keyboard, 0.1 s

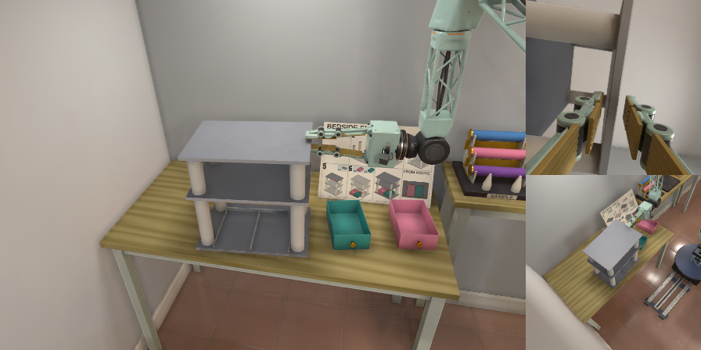R 126 515 987, -99 -2 15, 2 -100 0, 30. Base. Camera 876, -3 54 84, 100 5 0

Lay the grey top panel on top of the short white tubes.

> d5 f1
